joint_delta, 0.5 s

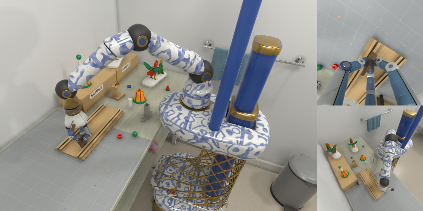R joints -39 53 5 74 -1 56 42, 467 381 87, -7 0 -100, 100 1 -7, 3, tips 0 -12 147, 6 5 146, -6 5 146. Torso joints 531. Base. Camera -36 857 766, 25 -75 -61, -93 -36 6

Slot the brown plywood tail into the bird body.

R592347529641477529319497t500511495i490493494m509492494 B500500500
